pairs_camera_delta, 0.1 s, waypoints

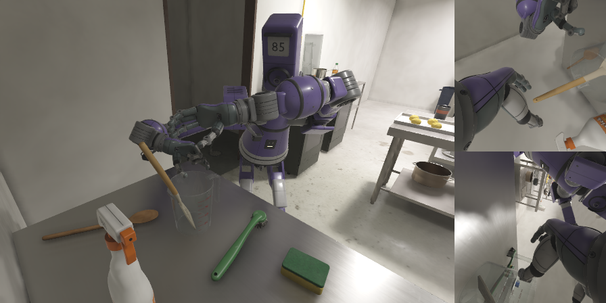R -99 61 750, 54 69 -49, 80 -23 55, 45, tips 16 5 123, 15 87 123, 6 44 74, -10 41 66. L -94 -32 556, -55 56 -62, 83 32 -45, 73, tips 15 -4 125, 21 -92 126, 4 -94 125, -12 -92 121. Camera 500, 2 -90 -45

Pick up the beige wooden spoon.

R: position x=-32 y=+11 z=-15 rotation rx=+13.8 ry=+11.6 rz=+4.5 grip=-19 thumb thumb_x=+0 thumb_y=+14 thumb_z=-16 index index_x=+1 index_y=-15 index_z=-15 middle middle_x=+0 middle_y=+0 middle_z=+0 ring ring_x=+0 ring_y=+0 ring_z=+0 | L: position x=+8 y=-2 z=+1 rotation rx=+5.2 ry=+0.3 rz=+1.3 grip=-26 thumb thumb_x=+0 thumb_y=-13 thumb_z=+0 index index_x=+0 index_y=+15 index_z=+0 middle middle_x=+0 middle_y=+16 middle_z=+0 ring ring_x=+0 ring_y=+16 ring_z=+0
